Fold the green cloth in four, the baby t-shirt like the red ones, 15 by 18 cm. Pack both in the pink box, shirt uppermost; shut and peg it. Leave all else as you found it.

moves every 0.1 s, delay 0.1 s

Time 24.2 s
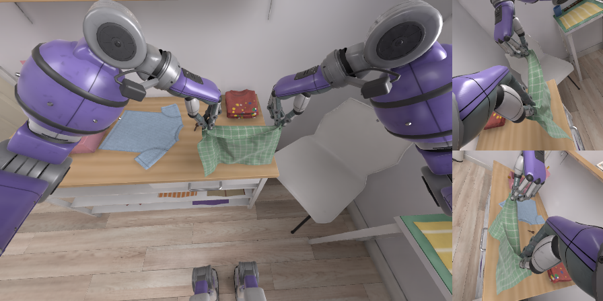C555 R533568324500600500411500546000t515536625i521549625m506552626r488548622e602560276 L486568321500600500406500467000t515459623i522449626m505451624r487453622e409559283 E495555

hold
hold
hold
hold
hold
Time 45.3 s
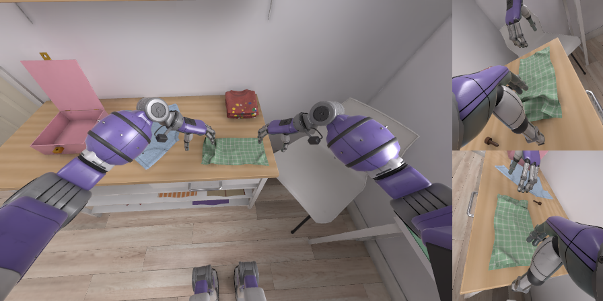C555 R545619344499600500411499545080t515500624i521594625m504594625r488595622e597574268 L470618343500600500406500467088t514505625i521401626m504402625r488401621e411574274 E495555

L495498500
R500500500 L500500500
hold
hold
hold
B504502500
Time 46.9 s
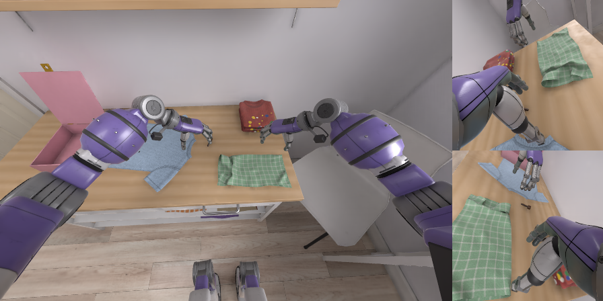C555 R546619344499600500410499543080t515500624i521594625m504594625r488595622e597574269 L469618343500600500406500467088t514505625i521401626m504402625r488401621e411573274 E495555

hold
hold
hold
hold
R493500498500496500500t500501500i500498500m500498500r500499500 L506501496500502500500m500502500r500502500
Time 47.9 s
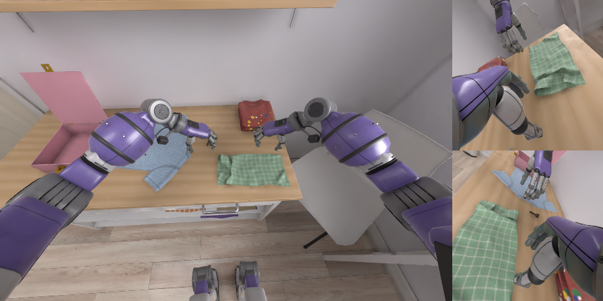C555 R538621342498600500404499527053t515512625i521580625m504580625r488581622e593575272 L476620339498600500403498476064t515493625i521413626m504416625r488417621e414575274 E495555

R478510496500485501500t500502500i500496500m500496500r500495500 L519510489500508501500t500491500i500510500m500505500r500505500
R478512496500485500500t500503500 L518513489500509501500t500502500i500499500m500501500r500504500
R479512496501485500500t500506500i500496500m500498500 L517514490500509502500t500491499i500505499m500505499
R480513496501485501500t500501500i501500500 L516515491500508502500t500499500i500503500m500502500
R482515497500490501500t500501500i500501500 L515515492500505501500t500496500
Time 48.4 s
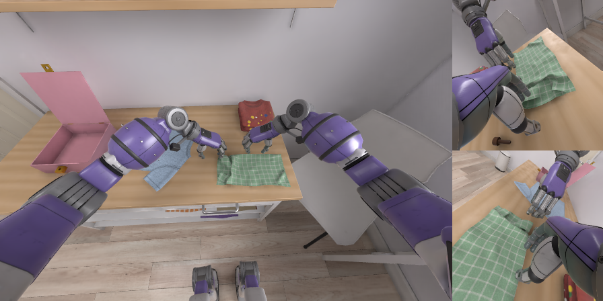C555 R526627340497600500400497500043t516518625i521575625m504576625r488577622e584578278 L485627333495600500401495491044t515483625i521423625m504425625r488423621e419577276 E495555

R484516497500496500500 L513516493t500491499i500506500m500502500
R488517498 L510516496t500499500i500500499m500499500
R493517498 L507517497i500499500
R496516499500500500500 L503516498t500504500i500497500m500499500
R499515500 L501514499
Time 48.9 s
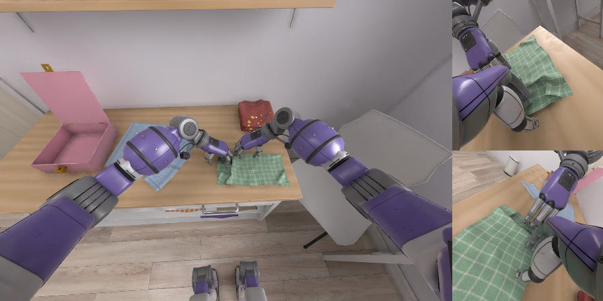C555 R521635339497600500400497496044t515518625i521576625m504576625r488577622e579581279 L490635331495600500400495492043t515482625i521424626m504423625r488423621e423581275 E495555

R500509500 L500509500
R500503500
Rt499500500
hold
L499502500
L497502500m500499500
L494502499
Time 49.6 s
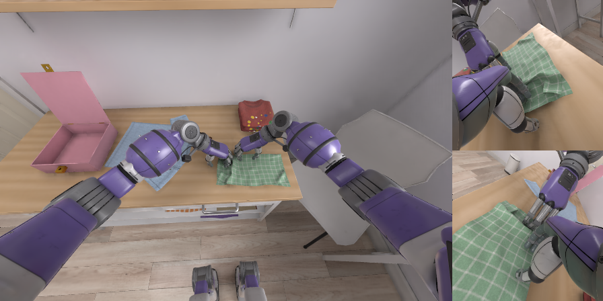C555 R521637340498600500400498496044t515518624i521576625m504576625r488577622e578581279 L490637331495600500400495492043t515483624i521424625m504424625r488423621e424581274 E495555

L491502499
Rt499499500 L489502498m500499501
L488502498
L488502498m501500501
L490502498
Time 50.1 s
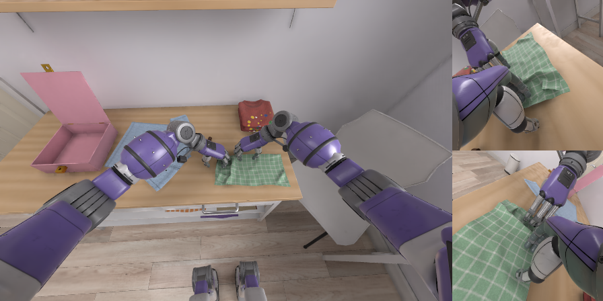C555 R521637340498600500400498496044t515518624i521576625m504576625r488577622e578581279 L486637331496600500400496492045t515482624i521423625m504422626r488423621e420581273 E495555

L492502499i500501500
L494502499m500502500
Lm500503500
hold
Lm500503500
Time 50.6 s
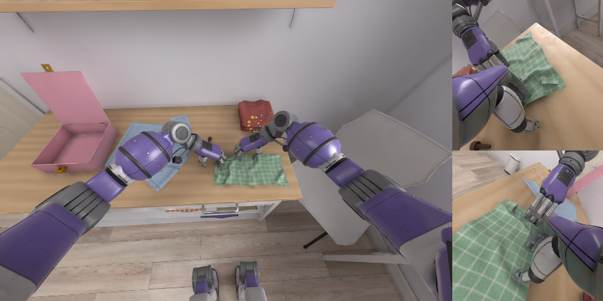C555 R521637340498600500400498496044t515518624i521576625m504576625r488577622e578581279 L483637330496600500400496492044t515483624i521424625m504423626r488423621e419581272 E495555

Lm500503499
L498501500
L498494500
L499487499
L500484498500501500500m500499500
L502487496
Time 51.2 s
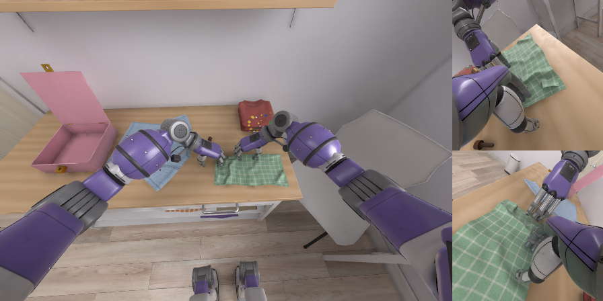C555 R521637339498600500400498496044t515517624i521576625m504576625r488577622e578581279 L483633329495600500400495493043t515483624i521424625m504425625r488423621e418580272 E495555

Rt498499500 L505489492500501498500
L508491486
L513492480499501497500
L519493475499501497500
L522495475500501497500
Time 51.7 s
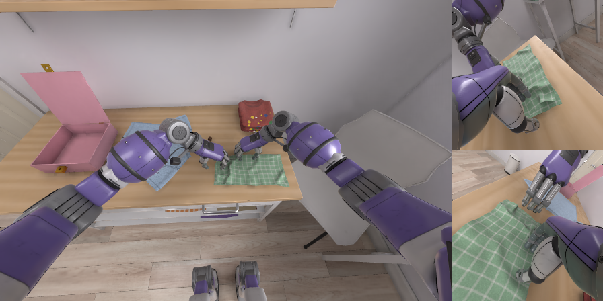C555 R521637339498600500400498496044t515517624i521576625m504576625r488577622e578581279 L489628321499600500400499494044t515483624i521424625m504424625r488423621e416581269 E495555

L524496477500502497500
Rt499499500 L526497485
L528499492500501498500
L530500497
L531501499
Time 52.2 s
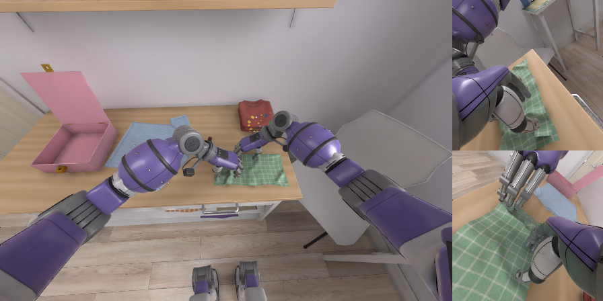C555 R521637339498600500400498496044t515517624i521576625m504576625r488577622e578581279 L503627314502600500400502496044t515483624i521424625m504424625r488423621e422585269 E495555

L531501500
L531502500
L527502501
L522503501
L517505501
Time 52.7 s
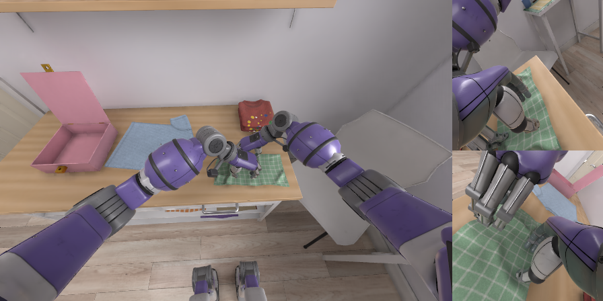C555 R521637339498600500400498496044t515517624i521576625m504576625r488577622e578581279 L517628314502600500400502496044t515483624i521424625m504424625r488423621e433586272 E495555

L514507501
L510513501
L508516501
L504511500
L502504500
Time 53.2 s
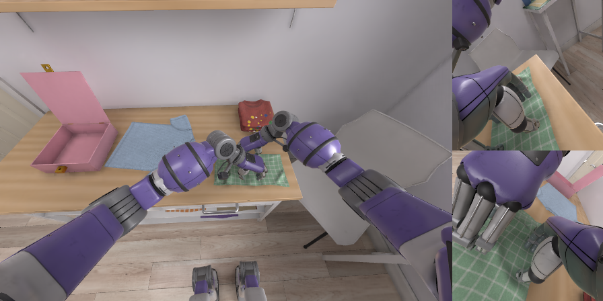C555 R521637339498600500400498496044t515517624i521576625m504576625r488577622e578581279 L522633314502600500400502496044t515483624i521424625m504424625r488423621e438588272 E495555

hold
hold
L500503501
L501505501
R501502500 L501507500
Rt499499501 L501507500
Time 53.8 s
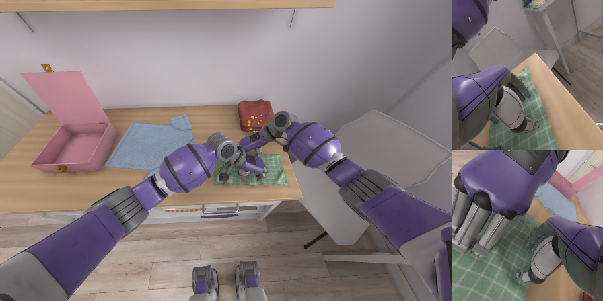C555 R521637339498600500400498496044t515517624i521576625m504576625r488577622e578581279 L522635314503600500400503496044t515483624i521424625m504424625r488423621e439588272 E495555

L500508500
R501503500 L501507500
hold
Rt499498500
hold
hold
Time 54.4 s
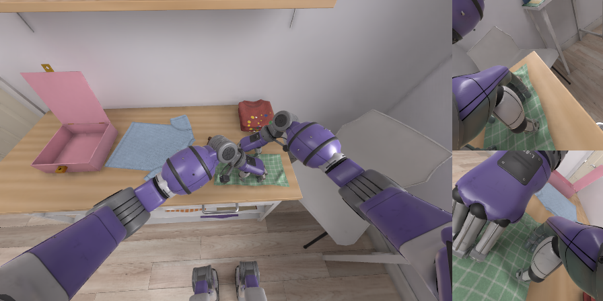C555 R521637340498600500400498496043t515518625i521576625m504576625r488577622e578581279 L523637315502600500400502496044t515483624i521424625m504424625r488423621e439588272 E495555

Rt500505500i500495500m500495500r500495500 Lt500495500i500505500m500504500r500505500
hold
Ri500495500m500495500r500495500 Li500505500m500504500r500505500
Rt500506500i500495500m500495500r500494500 Lt500496500i500505500m500504500r500505500
Ri500495500m500495500r500494500 Lt500496500i500505500m500504500r500505500
Rt500506499i500495500m500495500r500494500 Lt500496500i500505500m500504500r500505500
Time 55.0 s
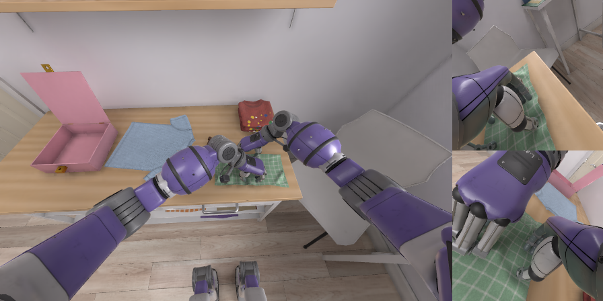C555 R521637340498600500400498496032t515522625i521568625m504568625r488568622e578581279 L523637315502600500400502496033t514479624i521431625m504430625r488431621e439588272 E495555

Rt500507499i500495500m500495500r500494500 Lt501495500i500505500m500504500r500505500
Ri500495500m500495500r500494500 Lt501495500i500505500m500504501r500505500
Ri500495500m500495500r500494500 Lt501495500i500506500m500504501r500505500
Rt500504500i500495500m500495500r500494500 Lt500495500i500506500m500505500r500505500
Rt500504500i500495500m500495500r500494500 Lt500495500i500506500m500506500r500505500
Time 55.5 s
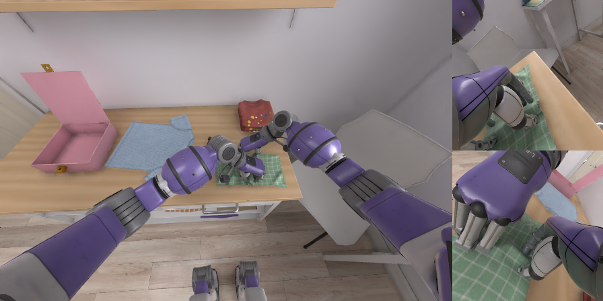C555 R521637340498600500400498496019t515527624i521561626m504560625r488559622e578581279 L523637315502600500400502496021t515474625i521439626m504437626r488439621e439588272 E495555

Rt500505500i500494500m500495500r500494500 Lt500494500i500506500m500506500r500505500
Rt500505500i500494500m500495500r500494500 Lt500494500i500506500m500505500r500505500
Rt500505500i500494500m500495500r500494499 Lt500494500i500507500m500506500r500505500
Rt500506500i500493500m500495500r500494499 Lt500494500i500507499m500506500r500505500
Rt500502500i500493499m500495500 Lt500494500i500508498m500506500r500505500
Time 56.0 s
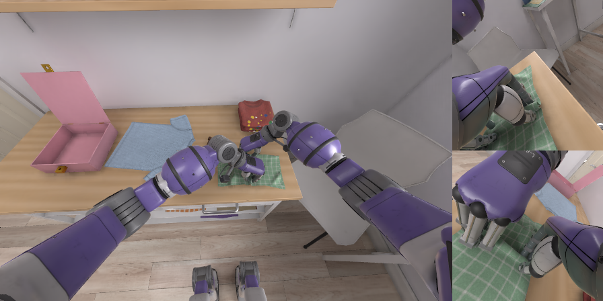C555 R521637340498600500400498496009t515530625i521554627m504553626r488549621e578581279 L523637315503600500400503496005t515466625i521447626m504446626r488446622e439588272 E495555

Ri500492498m500494500 Lt500494499m500506499r500505500
Rt501511497i500492497m500497498 Lt500493500m500506500r500505500
Rt503527490i499486494m500494496 Lt501489497i499506498m500503498
Rt505541481i497480490m501491494 Lt503472489i498515493m500508495
Rt506544476i498478487m501489493 Lt506457477i497525487m501513492
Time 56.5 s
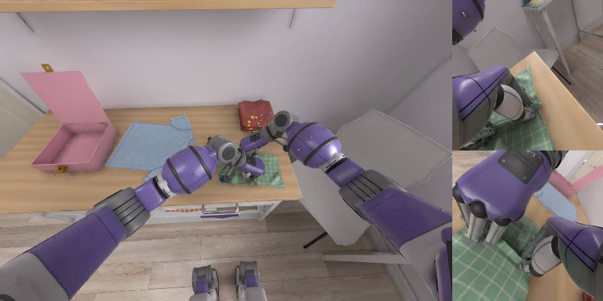C555 R521637339498600500400498496000t514533624i518546624m504547624r488547621e578581279 L523637315503600501400503496000t514464625i521450626m504449626r488452622e439588272 E495555

L499503500t507454474i496527485m501515492
Lt507455474
Rt506542477m500491495
hold
Lt507455474
